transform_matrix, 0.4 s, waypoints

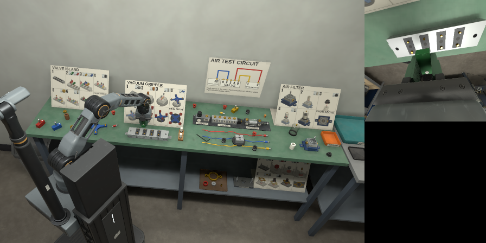R 10 -551 118, 0 0 -100, -87 -49 0, 25. Base. Camera -833 408 1323, 37 -63 -68, -84 -55 5
matrix: 0.486 -0.874 0.003 0.010 -0.874 -0.486 0.000 -0.551 0.001 -0.003 -1.000 0.118; gripper: 0.025
base: 0.000 0.000 0.000

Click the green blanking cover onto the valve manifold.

matrix: 0.486 -0.874 0.003 0.011 -0.874 -0.486 0.001 -0.552 0.001 -0.003 -1.000 0.065; gripper: 0.017
